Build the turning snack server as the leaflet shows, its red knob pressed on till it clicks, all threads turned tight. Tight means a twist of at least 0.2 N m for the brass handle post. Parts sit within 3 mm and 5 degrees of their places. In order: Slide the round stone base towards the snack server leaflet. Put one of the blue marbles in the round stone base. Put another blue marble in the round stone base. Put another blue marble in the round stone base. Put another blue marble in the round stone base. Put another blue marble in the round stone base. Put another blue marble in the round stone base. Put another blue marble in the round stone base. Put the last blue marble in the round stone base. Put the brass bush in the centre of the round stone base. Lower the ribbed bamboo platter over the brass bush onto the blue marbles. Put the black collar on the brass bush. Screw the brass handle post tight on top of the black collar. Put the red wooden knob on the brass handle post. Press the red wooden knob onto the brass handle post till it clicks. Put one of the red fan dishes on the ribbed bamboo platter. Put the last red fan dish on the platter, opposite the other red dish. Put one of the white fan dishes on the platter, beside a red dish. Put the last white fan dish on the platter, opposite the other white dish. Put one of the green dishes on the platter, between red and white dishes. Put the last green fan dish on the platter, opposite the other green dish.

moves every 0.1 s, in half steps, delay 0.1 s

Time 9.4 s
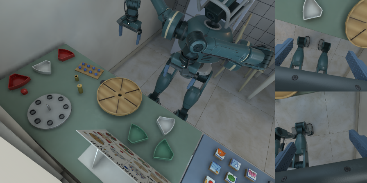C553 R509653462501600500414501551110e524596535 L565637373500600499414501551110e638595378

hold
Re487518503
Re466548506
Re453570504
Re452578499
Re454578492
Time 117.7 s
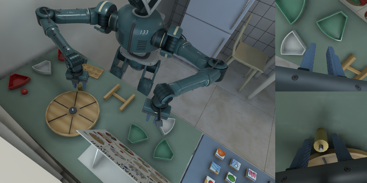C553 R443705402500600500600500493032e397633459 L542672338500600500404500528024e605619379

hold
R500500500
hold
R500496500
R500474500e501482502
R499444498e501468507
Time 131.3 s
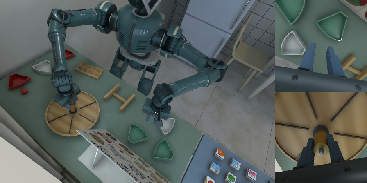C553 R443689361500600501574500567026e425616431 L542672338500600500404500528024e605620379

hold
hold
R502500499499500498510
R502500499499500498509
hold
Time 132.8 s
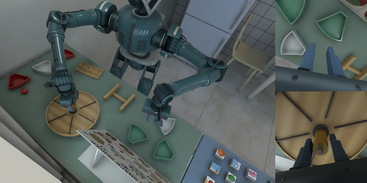C553 R443689361500600500465500594035e422620431 L542672338500600500404500528024e605620379

R500500500500390503500
R500500500501388502500e496512501
R500500500500390500500
R500500500500390500500
R500502500500390500500e497508500
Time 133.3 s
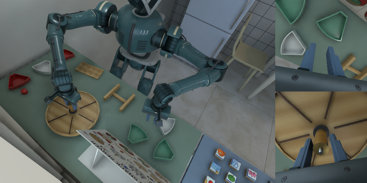C553 R443689361500600500402500520035e420623432 L542672338500600500404500528024e605620379

R500500500500390500500
R500498500498390501500
R500500500498388501500e496510501
R500502500501388502500
R500500500501390502500
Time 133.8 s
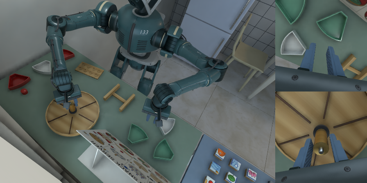C553 R443689361500600500431500428035e419626431 L542672338500600500404500528024e605620379

R500500500500390500500e499508498
R498500501500390500500
R500500500498390501500
R500500500498388501500e499504498
R500500500500390500500
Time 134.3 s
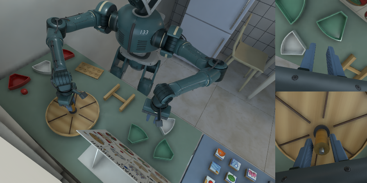C553 R443689361500600500524500403035e419628432 L542672338500600500404500528024e605620379

R502500499500390500500
R500500500500388500500e500506497
R500500500500392500500
R500500500498426501500
R500502500500468500500
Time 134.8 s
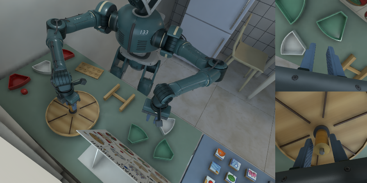C553 R443689361500600500590500456035e419630431 L542672338500600500404500528024e605620379

R500500500500494500500
R500500500500500500465
hold
hold
hold
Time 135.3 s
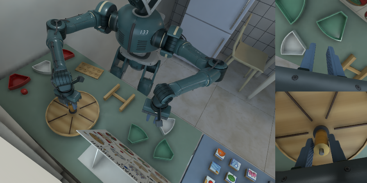C553 R443689361500600500593500462027e419630431 L542672338500600500404500528024e605620379

R498500501500504500500
R498500501500536500500
R498500501500578500500e502492499
R498500501500606500500
R498500501500612500500e503490497
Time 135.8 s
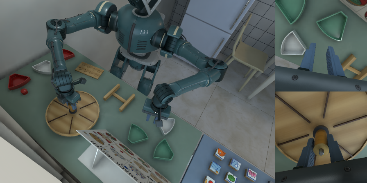C553 R443689361500600500566500425026e419629431 L542672338500600500404500528024e605620379

R498500501500612500500
R498500501500612500500e501490502
R498500501502612499500
R498500501500612497500e501488502
R498500501499612498500
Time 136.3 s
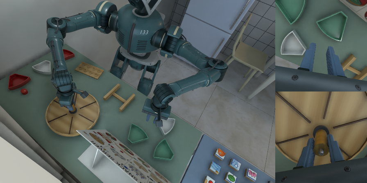C553 R443689360500600500481500402026e420627431 L542672338500600500404500528024e605620379

R500500503500612500500
R498500504499612498500e498490501
R498500504499610498500
R498500504500612500500
R500500503500612500500e503488503
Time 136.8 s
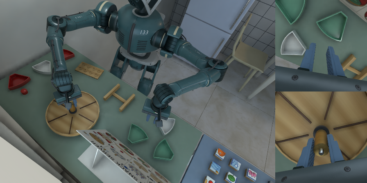C553 R443689360500600500404500473026e420625431 L542672338500600500404500528024e605619379

R501500504500612497500
R501500504500612497500
R501500504499612498500e503486500
R501500504499612498500
R501500504500610497500e504484502
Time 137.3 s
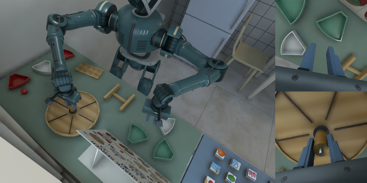C553 R443689360499600500426500567026e421622431 L542672338500600500404500528024e605620379

R501500504500610497500
R503500503500612497500
R503500503499612498500e504486502
R503500503499612498500
R503500503499612498500e507482502
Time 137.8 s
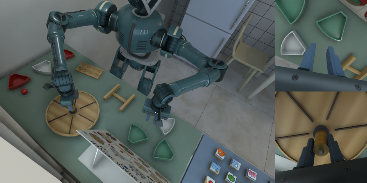C553 R443689361499600500516500599026e423618431 L542672338500600500404500528024e605620379

R503500503499612498500
R503500503499608498500
R503500503499576498500
R504500502499534498500
hold
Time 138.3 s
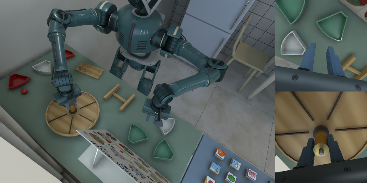C553 R443689361499600501578500562026e425616431 L542672338500600500404500528024e605620379

hold
R500500500500500500500
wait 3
R500500500500500500510
R500500500500500500509
hold
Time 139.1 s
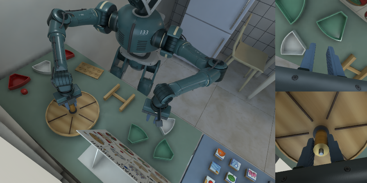C553 R443689361499600501579500561035e425616431 L542672338500600500404500528024e605620379

hold
hold
R501500502499472498500
R501500502499428498500
R501500502500400500500e490510506
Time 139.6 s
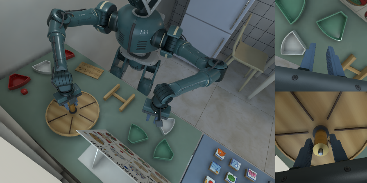C553 R443689361500600500554500584035e423617431 L542672338500600500404500528024e605620379

R503500500498390501500
R501500502500390500500
R500500500500390500500e494512500
R499500498500390500500
R500500500498390501500
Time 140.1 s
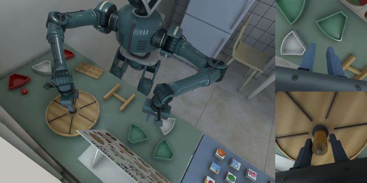C553 R443689361500600500468500595035e421621431 L542672338500600500404500528024e605620379

R498500501500390500500e494512500
R500500500500390500500
R500500500500388503500
R500502500500388503500e497510500
R500500500500390500500
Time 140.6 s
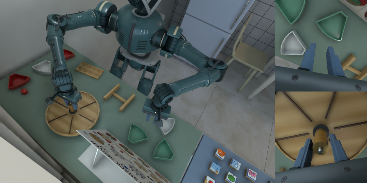C553 R443689361500600500401500513035e420624432 L542672338500600500404500528024e605620379

R500500500500390500500e497508500
R500500500500390500500
R500500500500390500500
R500500500500390500500e499508498
R500500500498390501500
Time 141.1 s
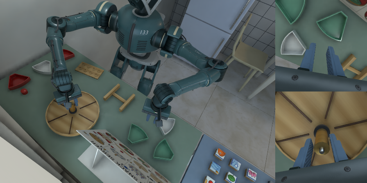C553 R443689361501600500436500423035e419627432 L542672338500600500404500528024e605620379

R500500500498388501500
R500502500501390502500e500508500
R500500500501390502500
R502498499500390500500e500504500
R500500500500388500500
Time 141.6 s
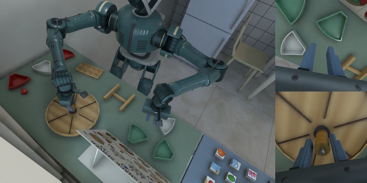C553 R443689361500600500530500405035e419629431 L542672338500600500404500528024e605620379

R498502501498390501500e497506500
R500502500498390501500
R500498500500390500500e498504501
R500500500500416500500
R500500500500460500500
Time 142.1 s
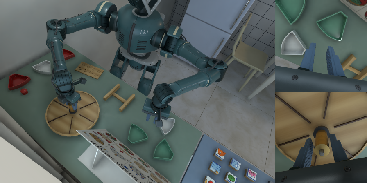C553 R443689361500600500592500462035e418630432 L542672338500600500404500528024e605620379

hold
R500500500500500500465
hold
R500500500
hold
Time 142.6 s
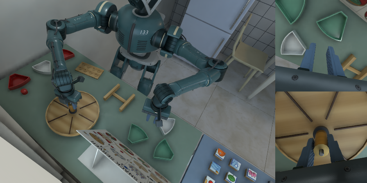C553 R443689361500600500593500463026e418630432 L542672338500600500404500528024e605620379

hold
R500500500500528500500
R500500500500572500500e501492502
R500500500500600500500
R498500501500608500500
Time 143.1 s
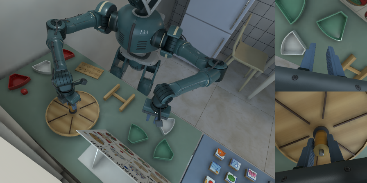C553 R444689361500600500561500421026e419629431 L542672338500600500404500528024e605620379

R498500501500610500500e502492499
R498500501499612498500
R497500503499610498500e498492501
R497500503499610498500
R497500503499612498500e500486503
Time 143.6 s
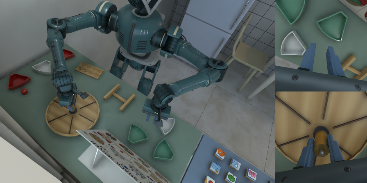C553 R444689360500600500476500403026e419628431 L542672338500600500404500528024e605620379

R498500504499612498500
R497500505499612498500
R498500507499610498500e497490503
R498500507502610499500
R498500507502610499500
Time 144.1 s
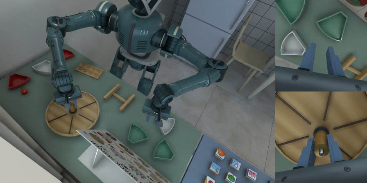C553 R443690360500600500402500478026e420625431 L542672338500600500404500528024e605620379

R501500507502610499500e501488504
R501500507502612499500
R501500507500610497500
R502500509500610497500e498488504
R504500507500610497500e503482503
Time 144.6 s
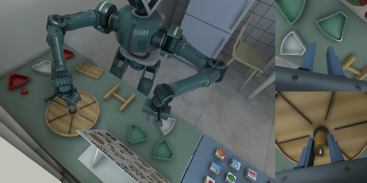C553 R443690360499600500423500564026e421623431 L542672338500600500404500528024e605620379

R504500507500610497500e503484503
R505500506500610497500e503490500
R505500506500610497500e503490500
R507500505499610498500e504486502
R505500503499610498500e504486502
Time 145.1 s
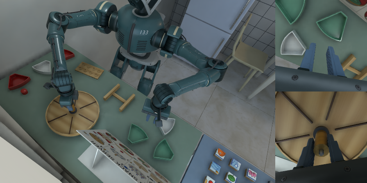C553 R443690361499600501523500597026e423619431 L541672338500600500404500528024e605620379

R505500503499610498500
R505500503499610498500e507484502
R506500500499582498500
R506500500499540498500
hold
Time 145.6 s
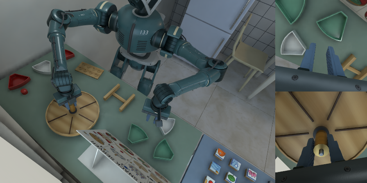C553 R443690361499600501579500562026e424617431 L542672338500600500404500528024e605620379

hold
R500500500500500500500
hold
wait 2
R500500500500500500510
R500500500500500500509
